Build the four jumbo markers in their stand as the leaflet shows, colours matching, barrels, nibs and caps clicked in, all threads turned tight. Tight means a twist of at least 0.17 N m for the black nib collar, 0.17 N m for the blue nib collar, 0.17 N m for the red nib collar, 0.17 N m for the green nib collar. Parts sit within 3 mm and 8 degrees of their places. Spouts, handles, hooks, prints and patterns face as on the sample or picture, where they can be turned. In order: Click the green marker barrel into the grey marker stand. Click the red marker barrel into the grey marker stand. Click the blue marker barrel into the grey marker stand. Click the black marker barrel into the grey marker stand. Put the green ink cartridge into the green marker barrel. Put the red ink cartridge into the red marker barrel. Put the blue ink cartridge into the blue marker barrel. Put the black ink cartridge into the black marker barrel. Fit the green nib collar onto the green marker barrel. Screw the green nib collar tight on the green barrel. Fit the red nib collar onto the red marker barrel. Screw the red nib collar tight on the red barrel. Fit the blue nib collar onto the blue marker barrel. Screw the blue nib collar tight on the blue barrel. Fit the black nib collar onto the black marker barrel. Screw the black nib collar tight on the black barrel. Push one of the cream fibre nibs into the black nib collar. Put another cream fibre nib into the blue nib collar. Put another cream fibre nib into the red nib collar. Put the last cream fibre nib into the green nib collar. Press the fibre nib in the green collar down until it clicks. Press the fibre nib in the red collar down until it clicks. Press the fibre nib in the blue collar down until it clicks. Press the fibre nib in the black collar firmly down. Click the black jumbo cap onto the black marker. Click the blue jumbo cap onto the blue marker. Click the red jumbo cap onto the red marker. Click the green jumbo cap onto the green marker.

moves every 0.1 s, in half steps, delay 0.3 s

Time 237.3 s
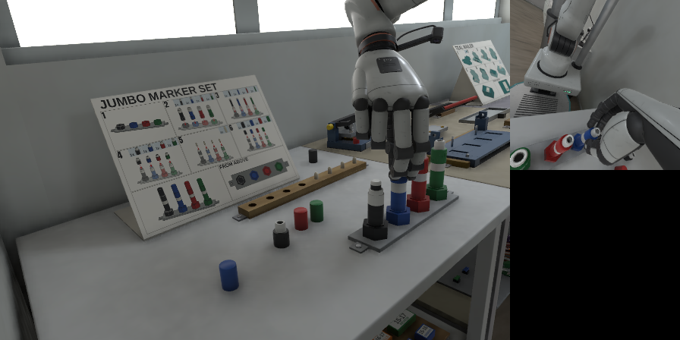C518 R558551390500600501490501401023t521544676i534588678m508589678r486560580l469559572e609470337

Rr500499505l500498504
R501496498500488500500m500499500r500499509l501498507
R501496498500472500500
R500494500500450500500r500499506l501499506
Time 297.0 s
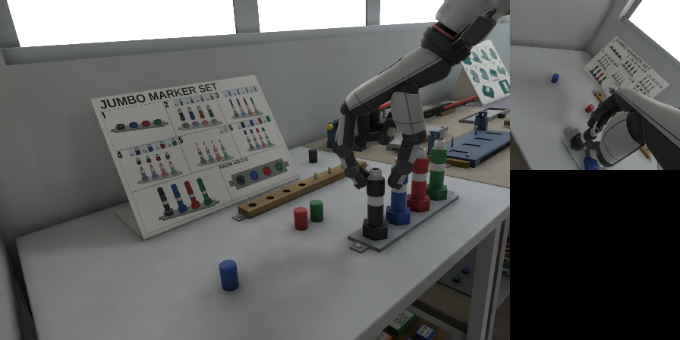C518 R545551379501600501411500545028t521542677i534591678m509591677r486557594l470556585e641466290

R502500501499446502500
R500502503497442500500
R500504503497442500500
R503506502497440500500
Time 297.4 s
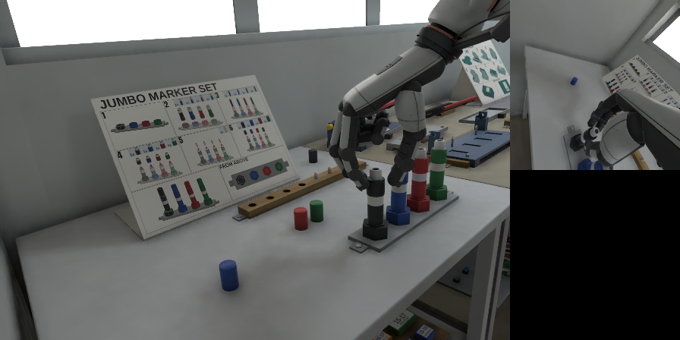C518 R545551379500600502400500510028t521542677i534591678m509591677r486557594l470556585e634464296

R502504501498450499500
R502502501498474499500
hold
hold
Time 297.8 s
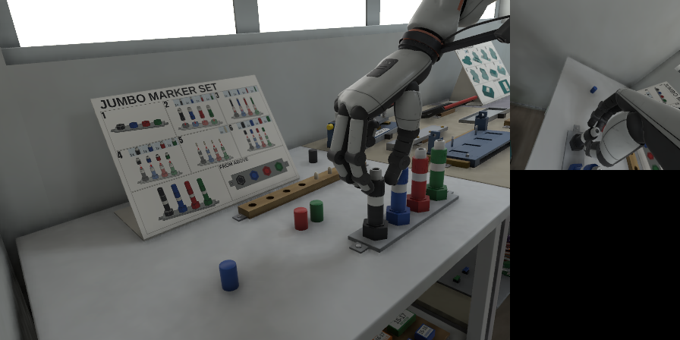C518 R545552380499600502405500467028t521542677i534591678m509591677r486557594l470556585e626463308

R503500500498500499500
hold
hold
R500498500t500505500i500496500m500496500
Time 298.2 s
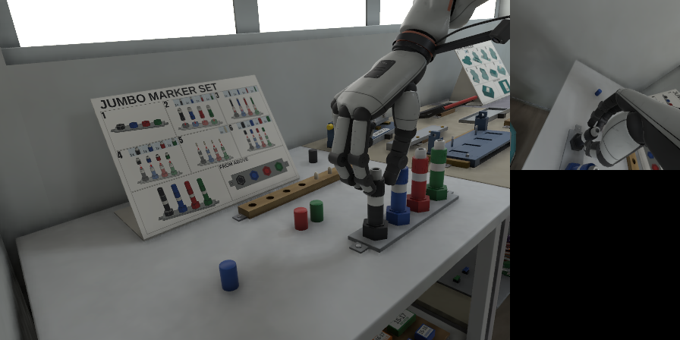C518 R545552380500600501407500464028t521542677i534591678m509591677r486557594l470556585e625463310

Ri500495500
Rt500505500i500495500m500496500
Rt500504500i499500500m500496500
Rt501503499i499498499m500499500
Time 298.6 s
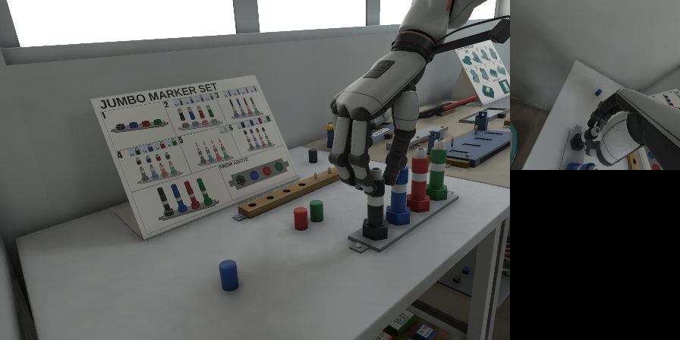C518 R545552380500600501407500464022t521545677i534589678m509589678r486557594l470556585e625463310

Rt502517495i498491497m499493497r500501497l500500497
Rt503525491i498486496m499489495r500500496
Rr500500496l501500496
R503498500500506500500t503524492i498486496m500489496r500500496l501501496
R501498498500520500500t502524492r500500496
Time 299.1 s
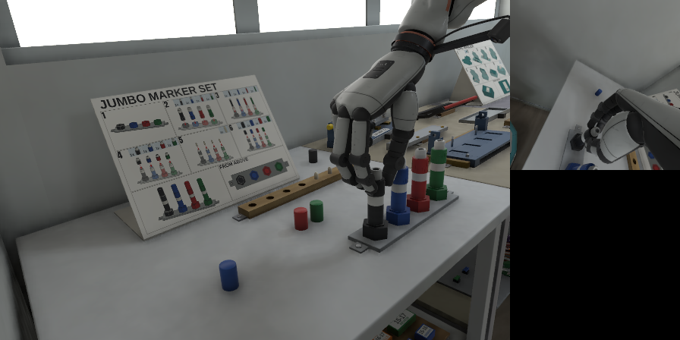C518 R545552380500600501407500464017t521548676i533587678m509587677r486557592l470556583e625463310

R501500498500536500500r500501496l501501497
R502500497500552500500t503528490i498485495m499488494r500501496l500501497
R502500497502562501500t504531488i497484494m499486493r499501496l500501497
R502500497502564501500t505535486i497482494m499484493r499501496l500501497
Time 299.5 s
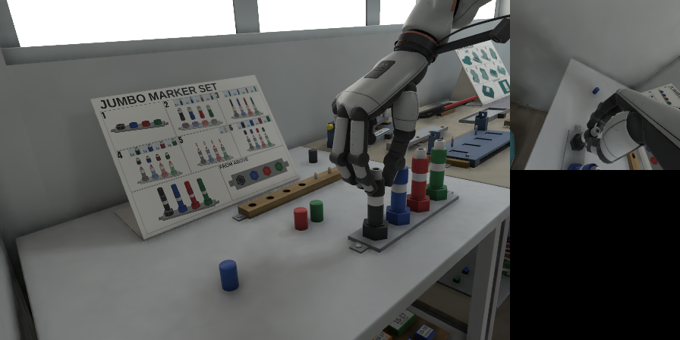C518 R545552380500600500403500474016t521548676i534586678m509586677r486557587l470557578e626463308

R501500498503556500500r499501497l500501497
R501500498503548500500r500502497
R501500498503544500500r500502498
R501502498501544498500
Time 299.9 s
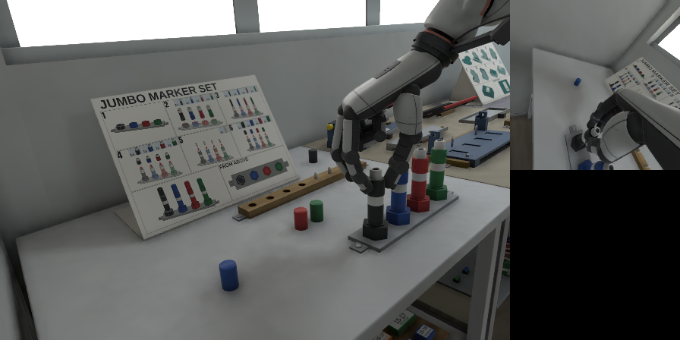C518 R545552379500600500403500524015t520549676i534585678m509586677r486558581l469559574e635464294

R501502498501544498500
R501502498503542500500
R501502498503540500500
R501502498501540498500
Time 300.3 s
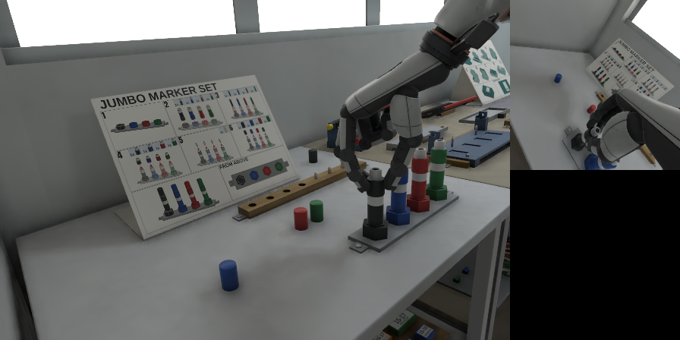C518 R545552379500600499417500556015t520549676i534585678m509586677r486560580l469559573e642466290

R501502498500540497500
R501502498500542497500
R501502498501546498500
R500502500501550498500
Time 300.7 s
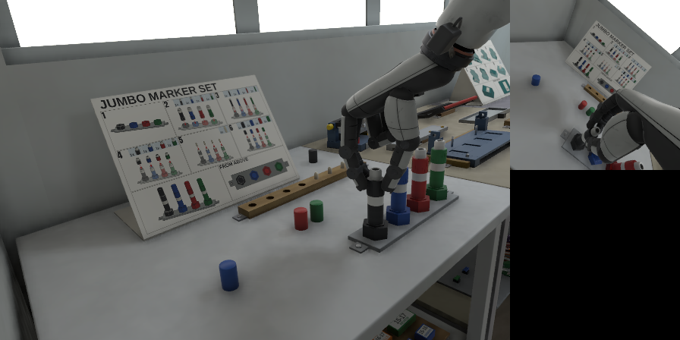C518 R544552379499600500435500576015t520549676i534586678m509586677r486560580l469559573e646467290

R500502500500550497500
R500502500500560497500
R502502501500576497500
R500502500500588497500
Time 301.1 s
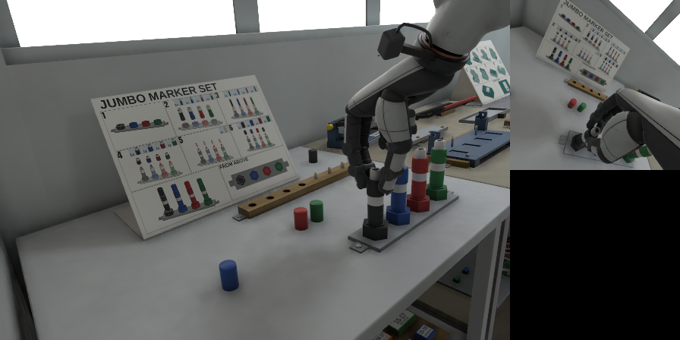C518 R544552379499600500471499596015t520549676i534585678m509586677r486560580l469559573e645466296

R499502502498598496500
R499502502498602496500
R499502502498602496500
R499502502497604498500
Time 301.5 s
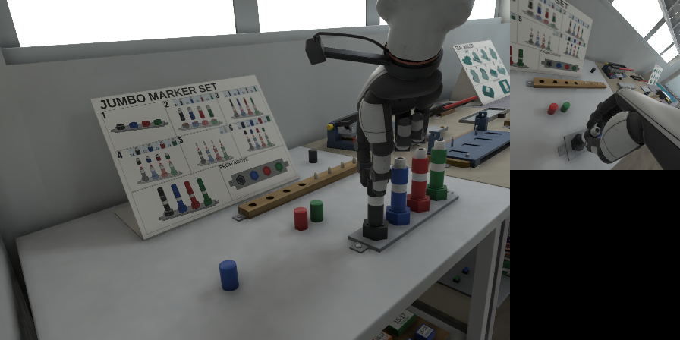C518 R544552379498600501535500594015t520549676i534585678m509586677r486560580l469559573e630463306

R500502503497604498500
R502502501497604498500
R502502501496604499500
R502502501496598499500t509534486i496483493r499501499
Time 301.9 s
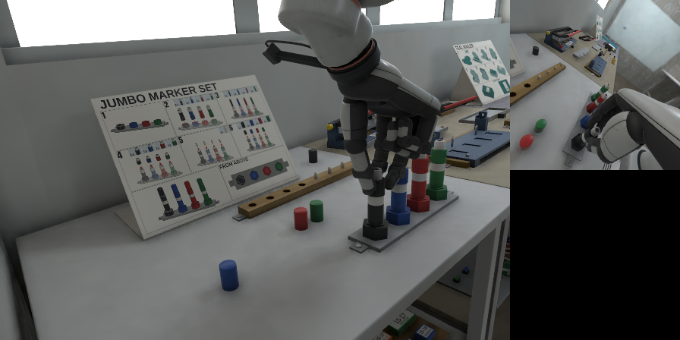C518 R544552379499600502587500550015t519549676i534585678m509586677r486560580l469559573e612464314

R500502500496580499500
R501502498497558500500t514534487m499482492
R501500498496530502500
Rt517534486
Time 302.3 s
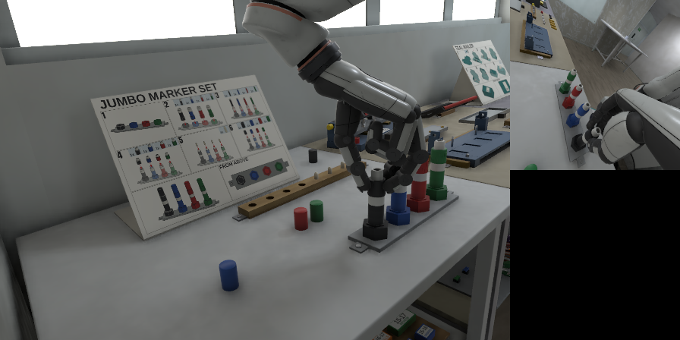C518 R544552380501600501596500472014t514550675i534583677m509587678r485560580l469559573e595471328

R501500496499502502500
hold
Rt519534486m499481491
Rt513523493i497490497m499488495
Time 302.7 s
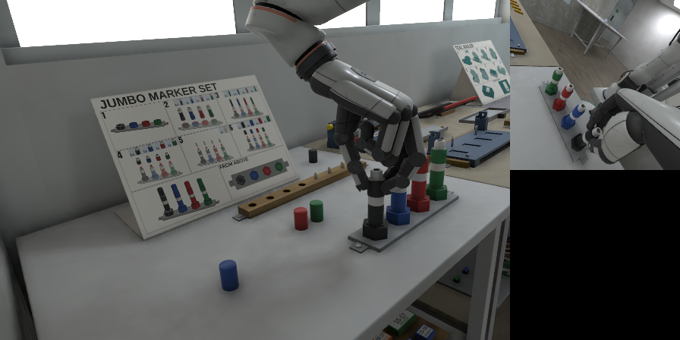C518 R544552380500600501592500460014t513550675i534583677m509587678r485561579l469559573e595472330

R501500498t503505499i499498499m500497499
R502500501t498500500i500500499m500501501l500500501
Rt499499500i500501500m500501500l500500501
Rt500499500i500501500m500501500l501500500
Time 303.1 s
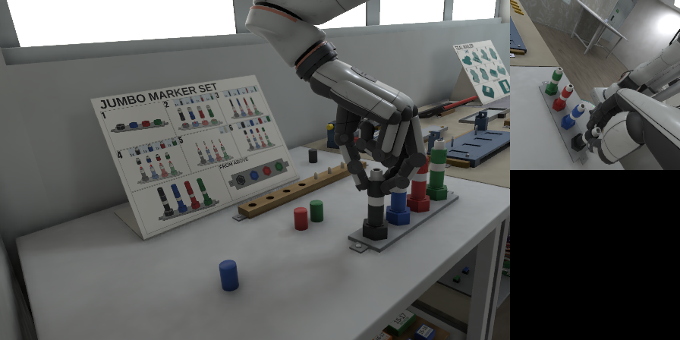C518 R544552380500600501592500460016t514549676i534584677m508588678r485561579l469559573e595472330

Rt501498499i500502500m500502499l501500500
Rt503492500i500507500m500506500r500499502l500499502
Rt506492501i499509501m501506500r501495505
Rt506495501i499508501m501503500r500498508l502497505
